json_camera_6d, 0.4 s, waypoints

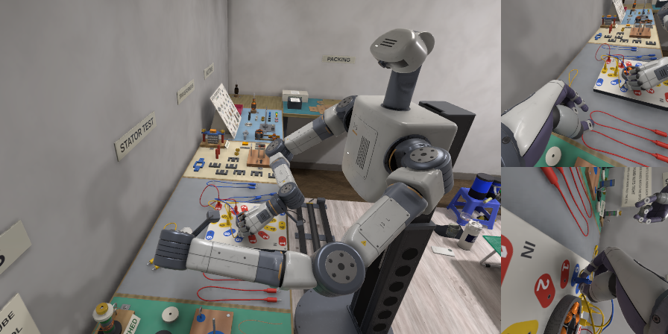R -28 230 1026, -59 42 69, -58 38 -73, 0, tips 10 40 123, 15 61 125, 7 44 65, -10 42 57, -21 41 52. L -129 235 781, 38 63 68, 58 41 -70, 8, tips 15 -30 125, 15 -63 125, 6 -43 74, -10 -40 66, -22 -39 60. Base. Camera 744, 3 -88 -48
{"right": {"position": [-0.028, 0.230, 1.026], "rotation": [0.562, 0.827, -0.017, -0.576, 0.376, -0.726], "gripper": 0.000, "thumb": [0.010, 0.040, 0.123], "index": [0.015, 0.061, 0.125], "middle": [0.007, 0.044, 0.065], "ring": [-0.010, 0.042, 0.057], "little": [-0.021, 0.041, 0.052]}, "left": {"position": [-0.129, 0.235, 0.781], "rotation": [0.724, -0.658, 0.210, 0.579, 0.413, -0.703], "gripper": 0.008, "thumb": [0.015, -0.030, 0.125], "index": [0.015, -0.063, 0.125], "middle": [0.006, -0.043, 0.074], "ring": [-0.010, -0.040, 0.066], "little": [-0.022, -0.039, 0.060]}, "base": [0.000, 0.000, 0.000]}

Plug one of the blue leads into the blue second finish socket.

{"right": {"position": [-0.030, 0.230, 1.026], "rotation": [0.559, 0.829, -0.011, -0.576, 0.379, -0.724], "gripper": 0.001, "thumb": [0.020, 0.077, 0.103], "index": [0.024, 0.025, 0.105], "middle": [0.007, 0.045, 0.063], "ring": [-0.010, 0.043, 0.056], "little": [-0.021, 0.042, 0.051]}, "left": {"position": [-0.131, 0.236, 0.781], "rotation": [0.723, -0.659, 0.209, 0.579, 0.411, -0.704], "gripper": 0.008, "thumb": [0.015, -0.030, 0.125], "index": [0.015, -0.064, 0.126], "middle": [0.006, -0.043, 0.075], "ring": [-0.010, -0.041, 0.066], "little": [-0.021, -0.039, 0.060]}, "base": [0.000, 0.000, 0.000]}
